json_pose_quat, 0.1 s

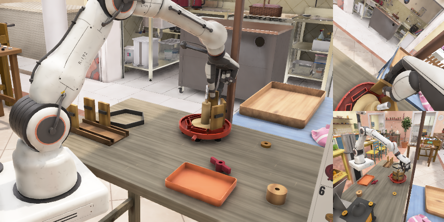R 786 134 150, 1 3 -100, 91 41 3, 7, tips 21 50 177, 34 77 179, 9 78 178, -14 61 80, -31 60 72. Base. Camera -152 -791 589, 56 74 -37, 80 -59 2
{"arm": {"position": [0.786, 0.134, 0.150], "rotation": [0.003, -0.542, -0.840, -0.018], "gripper": 0.007, "thumb": [0.021, 0.050, 0.177], "index": [0.034, 0.077, 0.179], "middle": [0.009, 0.078, 0.178], "ring": [-0.014, 0.061, 0.080], "little": [-0.031, 0.060, 0.072]}, "base": [0.000, 0.000, 0.000]}

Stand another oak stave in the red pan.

{"arm": {"position": [0.786, 0.133, 0.146], "rotation": [0.004, -0.545, -0.838, -0.019], "gripper": 0.000, "thumb": [0.023, 0.067, 0.171], "index": [0.032, 0.068, 0.176], "middle": [0.008, 0.070, 0.174], "ring": [-0.015, 0.061, 0.079]}}
